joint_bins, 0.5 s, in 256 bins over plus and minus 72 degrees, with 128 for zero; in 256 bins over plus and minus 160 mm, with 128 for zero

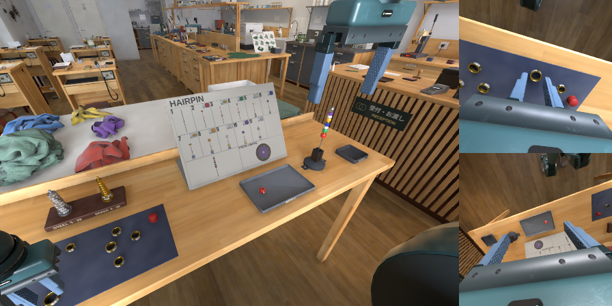R joints -6 128 33 102 -47 102 -150, 348 -332 371, 0 0 -100, 0 100 0, 110. L joints 106 60 -123 121 -94 70 -111, 377 256 31, 1 0 -100, -15 99 0, 33. Torso joints 386. Base. Camera 111 -32 477, 76 -29 -59, -36 -93 0

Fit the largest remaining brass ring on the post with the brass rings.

128 128 128 128 128 128 128 255 124 127 127 127 124 124 129 75 128 128 128 128
